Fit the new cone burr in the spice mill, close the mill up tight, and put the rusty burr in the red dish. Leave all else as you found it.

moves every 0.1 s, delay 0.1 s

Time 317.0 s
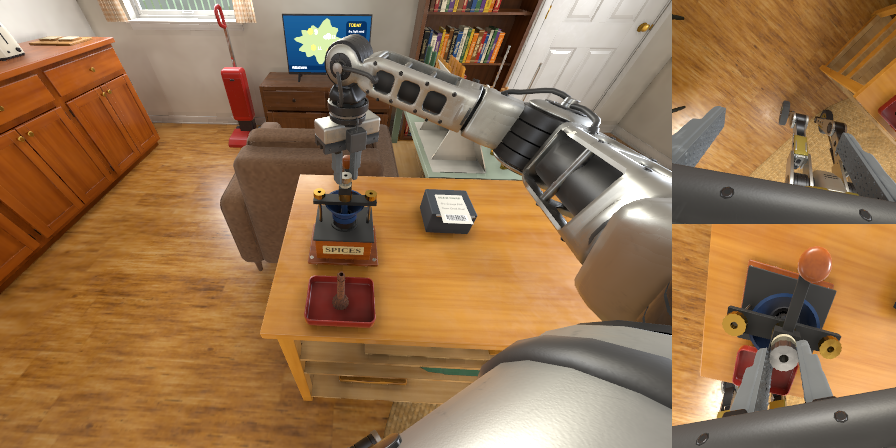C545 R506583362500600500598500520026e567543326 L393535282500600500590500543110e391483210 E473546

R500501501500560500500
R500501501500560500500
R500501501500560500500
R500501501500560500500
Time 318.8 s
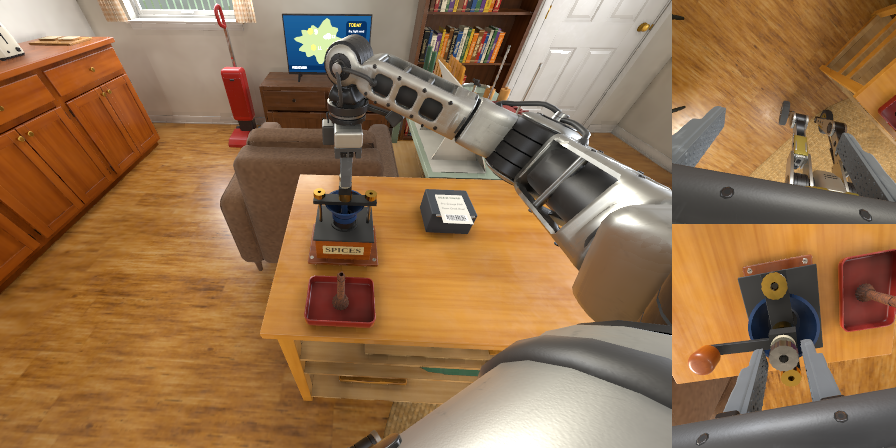C545 R506584361500600500500500400034e566546325 L393535282500600500590500543110e391483210 E473546

R500500500500452500500
R500500500500442500500
R500500500500441500500
R500501500500440500500
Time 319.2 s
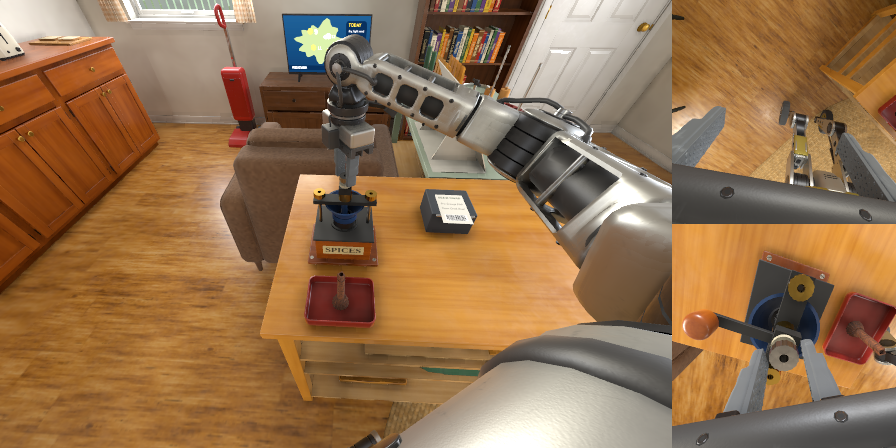C545 R506584361500600500564500423034e567545325 L393535282500600500590500543110e391483210 E473546

R500500500500440500500
R500500500500440500500
R500500500500440500500
R500500501500440500500
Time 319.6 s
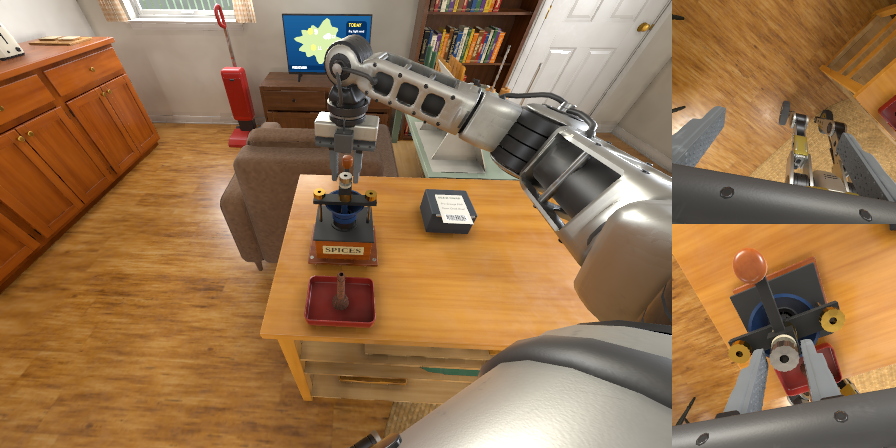C545 R506584361500600500600500502034e567543325 L393535282500600500590500543110e391483210 E473546

R500500500500440500500
R500500500500440500500
R500500500500440500500
R501500500500440500500
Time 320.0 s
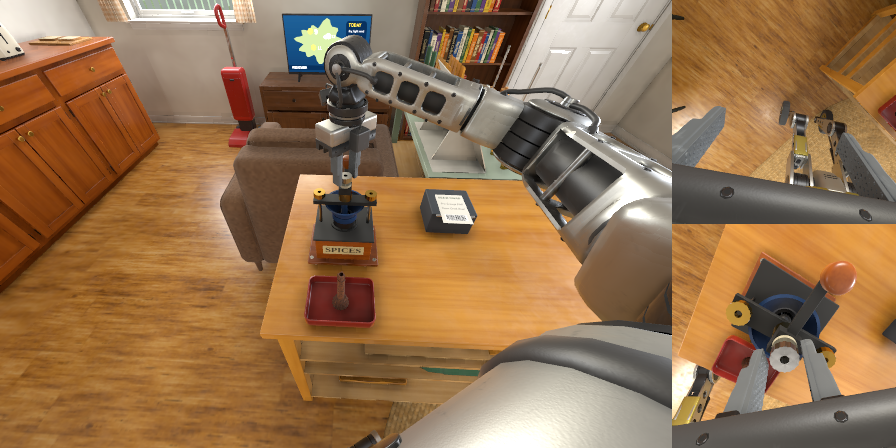C545 R506584362500600500561500579034e567542326 L393535282500600500590500543110e391483210 E473546

R500500500500440500500
R500500500500440500500
R500500500500440500500
R500500500500440500500
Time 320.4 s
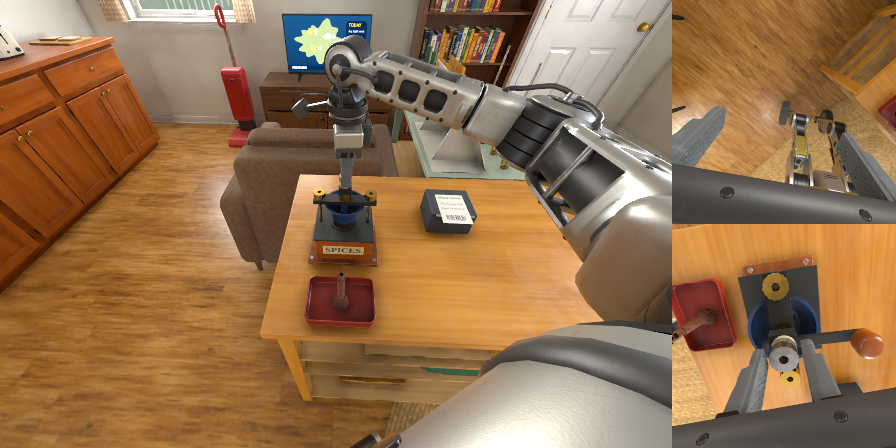C545 R506584362500600500476500597034e568541326 L393535282500600500590500543110e391483210 E473546

R500500500500440500500
R500500500500440500500
R500500500500440500500
R500500500500440500500
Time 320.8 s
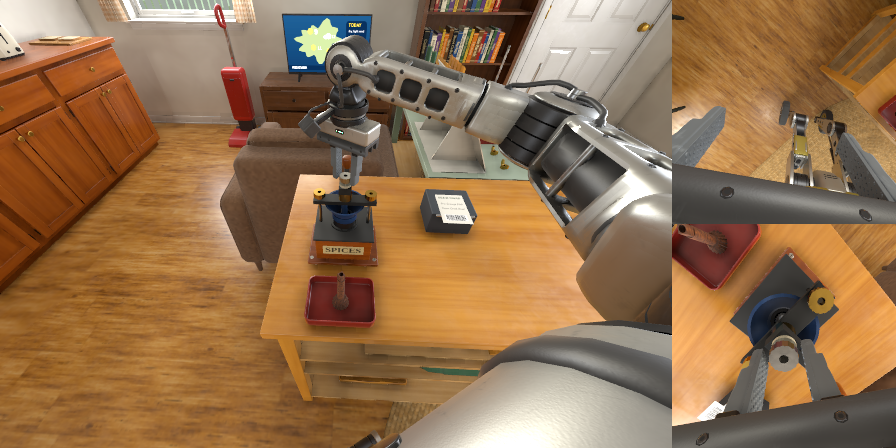C545 R506584362500600500409500542034e568540326 L393535282500600500590500543110e391483210 E473546

R500500500500440500500
R500499500500440499500
R500500500500444499487
R500500500500465500500
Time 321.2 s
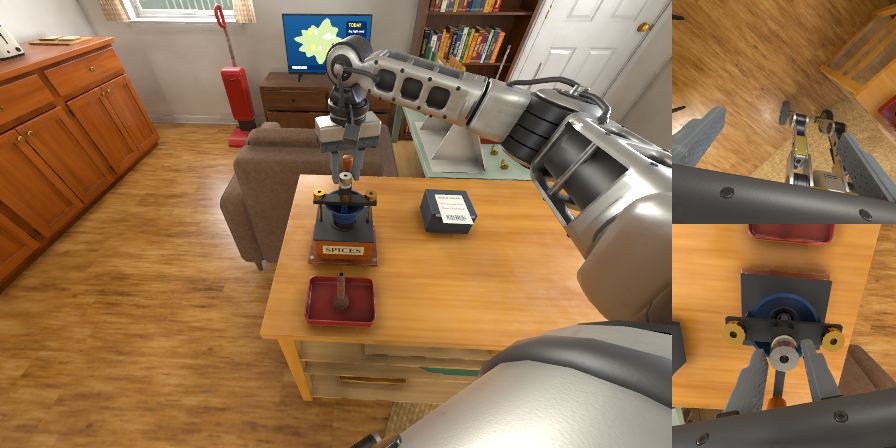C545 R506583362500600501410500456034e568539326 L393535282500600500590500543110e391483210 E473546

R500500500
R500500500500498500500
R500500500500504500500
R500500500500525500500
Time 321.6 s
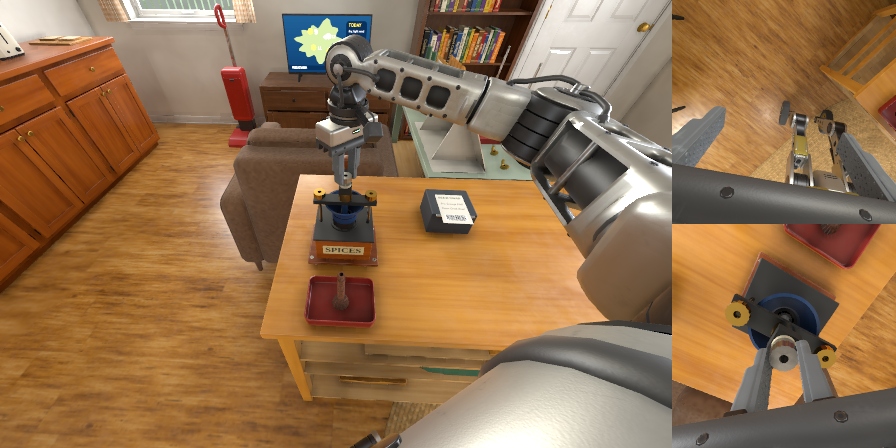C545 R506584362500600500421500439026e568539326 L393535282500600500590500543110e391483210 E473546

R500500500500548500500
R500500500500558500500
R500500500500559500500
R500500500500560500500
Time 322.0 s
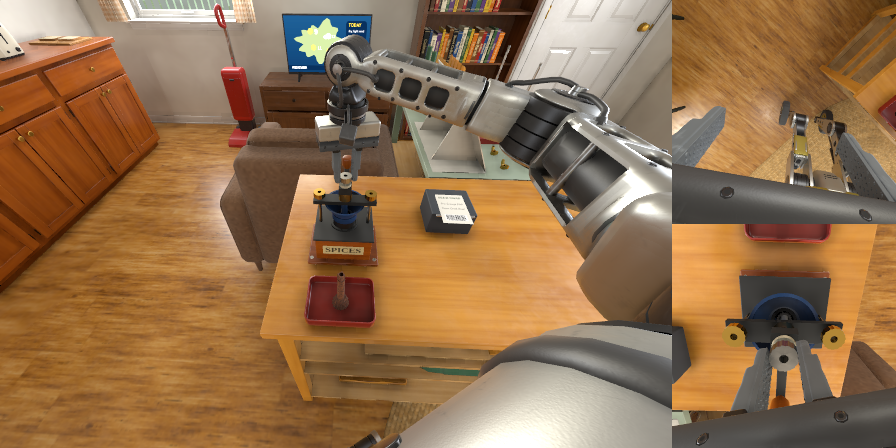C545 R506584362500600500400500503026e568540326 L393535282500600500590500543110e391483210 E473546

R500500500500560501500
R500500500500560501500
R500500500500560500500
R500500500500560500500
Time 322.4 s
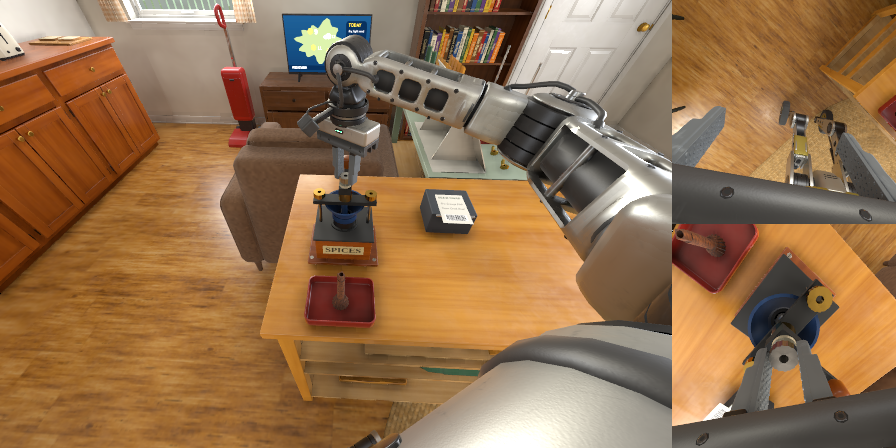C545 R506584362500600500440500580026e568541326 L393535282500600500590500543110e391483210 E473546

R500500500500560500500e500500500
R500500500500560500500
R500500500500560500500
R500500500500560500500
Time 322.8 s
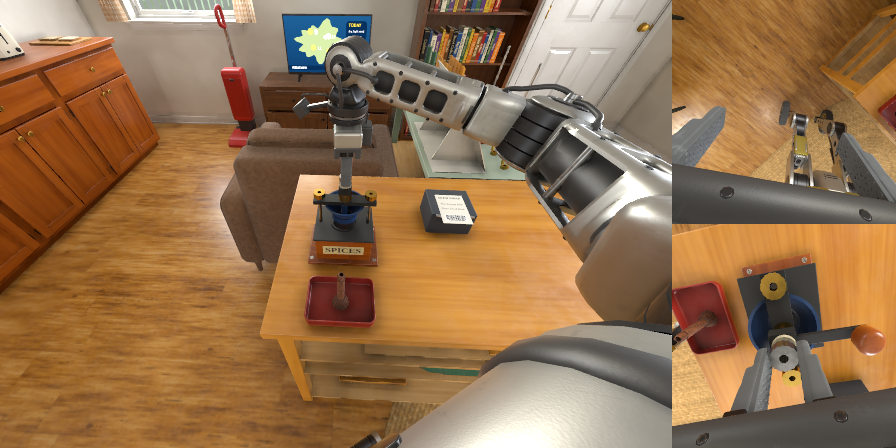C545 R506584361500600500525500597026e567542326 L393535282500600500590500543110e391483210 E473546

R500500500501560500500
R500500500500560500500
R500500501500560500500
R500500501500560500500
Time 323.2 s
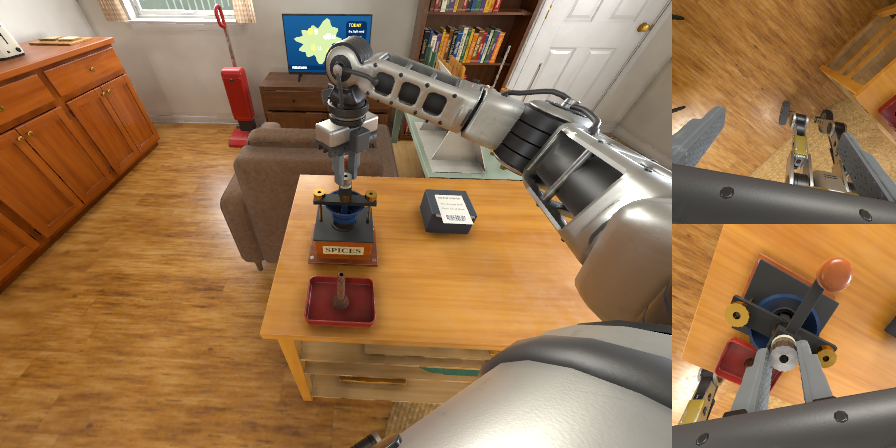C545 R506584361500600500591500541026e567543325 L393535282500600500590500543110e391483210 E473546

R500500501500560500500
R500500501500560500500
R500500501500561500500
R500500501500561500500
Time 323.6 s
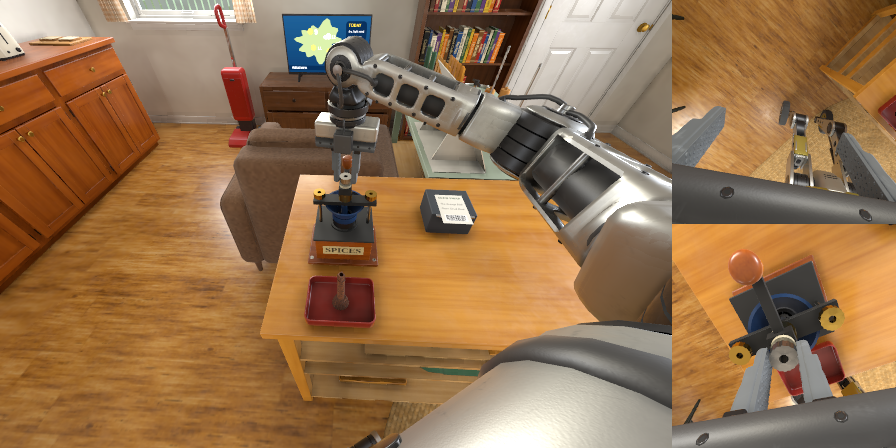C545 R506584361500600500589500455026e567545325 L393535282500600500590500543110e391483210 E473546

R500500501500560500500
R500500500500560500500
R500500500500556500510
R500500500500535500508
